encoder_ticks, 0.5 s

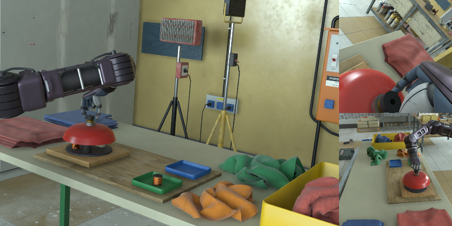R joints 104 26 -108 73 138 -64 -64, 537 -26 154, 0 -1 -100, -13 99 -1, 18, tips 12 19 105, 14 61 106, 6 37 53, -9 36 47, -18 35 43. Torso joints 568. Base. Camera -644 -1062 505, 84 51 -20, 53 -84 7
3232,2349,814,2875,3622,1324,1315,18,12,19,105,14,61,106,6,37,53,-9,36,47,-18,35,43,568,0,0,2048

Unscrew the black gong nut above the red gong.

3540,2262,392,3193,3422,1864,2198,23,13,15,105,13,63,106,6,36,59,-9,35,50,-18,34,46,568,0,0,2048
